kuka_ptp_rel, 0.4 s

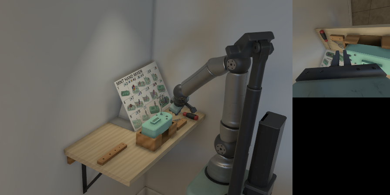R joints 9 -3 -4 140 -60 30 40, 390 -182 167, 31 -52 -80, 14 86 -50, 12. Torso joints 529. Base. Camera -376 1331 1080, 48 -75 -44, -83 -55 4

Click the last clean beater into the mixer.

PTP_REL {A1 4.36, A2 9.73, A3 -4.29, A4 -10.82, A5 16.70, A6 4.53, A7 -54.30}
